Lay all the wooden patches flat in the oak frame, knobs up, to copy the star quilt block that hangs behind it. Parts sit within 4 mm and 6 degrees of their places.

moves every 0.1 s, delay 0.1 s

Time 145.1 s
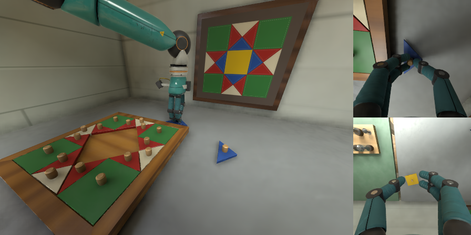C524 R638475237501600500408500539029t500477646i512523647m488522647e622438167 L503545352500600500538500593005t500510646i512488647m488489647e436462327

L500499500t500495498
L500491500i500502499
L499481499t500497499
L492473495
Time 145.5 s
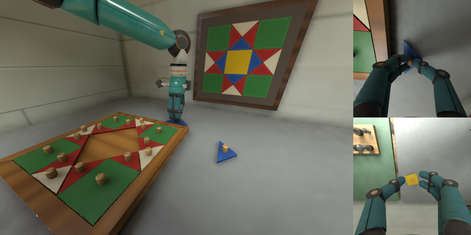C524 R638475237500600500408500539029t500477646i512523647m488522647e622438167 L503543352500600500538500593004t500509646i512488647m488489647e435460327

L483470489500501500500
L472475482e467480491
L464485477500501500500e461483488
L459493475e457488485
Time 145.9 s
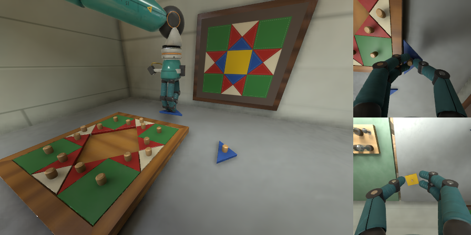C524 R638475236500600500408500539029t500477646i512523647m488522647e622438167 L494532346500600501539499592004t500510646i512488647m488489647e422452323

L458499474499501500500e458493483
L458501474499502500500e458493480
L459504474e462494479
L464508477
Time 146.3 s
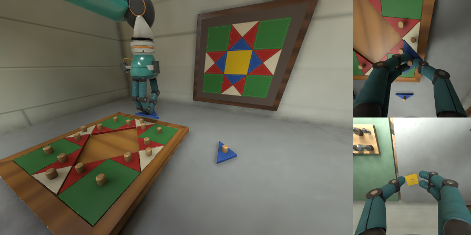C524 R638475237500600500408500539029t500477646i512523647m488522647e622438167 L475531335500600501541499591004t500510646i512488647m488489647e404449314

L471510482500501500500
L483508489
L494502497
L499500500499500501500
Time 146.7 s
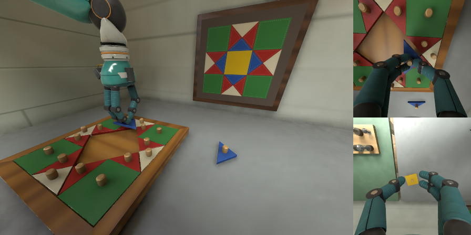C524 R638475236500600500408500539029t500477646i512523647m488522647e622438167 L465535329500600501541499591004t500510646i512488647m488489647e397449310

hold
L501500500
L501501500
L500509500500501500500
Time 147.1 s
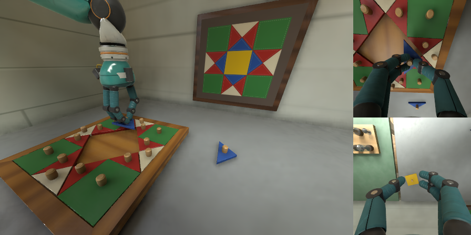C524 R638475236501600500408500539029t500477646i512523647m488522647e622438167 L465535329500600500541500591004t500510646i512488647m488489647e397449310

L500516501500502500500
L500516501
L500513501
L501509502
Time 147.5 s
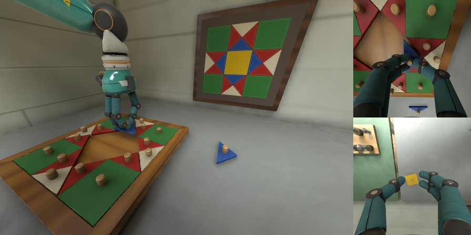C524 R638475236500600500408500539029t500477646i512523647m488522647e622438167 L465541329500600500543500590004t500510646i512488647m488489647e398452311

L501505503
hold
hold
L500500500
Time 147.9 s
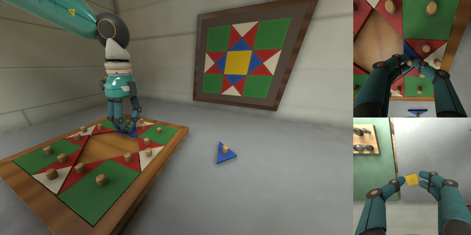C524 R638475236501600500408500539029t500477646i512523647m488522647e622438167 L465543330500600500543500590004t500510646i512488647m488489647e399452312

hold
Lm500502499
Lt500499500i500501500m500501500
L500499500t500501500i500499500m500499500
Lt500502500i500498500m500498500
Lt500504500i500496500m500496500
L500499500t500505500i500495500m500495500
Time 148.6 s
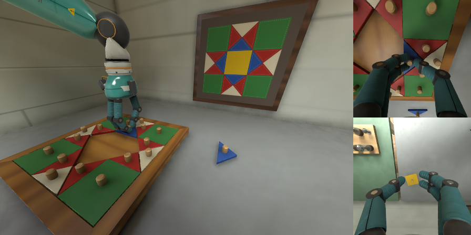C524 R638475236500600500408500539029t500477646i512523647m488522647e622438167 L465542330500600500543500590007t500511646i512486647m488487647e399452312

L500497500t500512500i500490500m500490500
L500488500i500493500m500492500
L502479499500503500500m500495500
L514481495500512500500
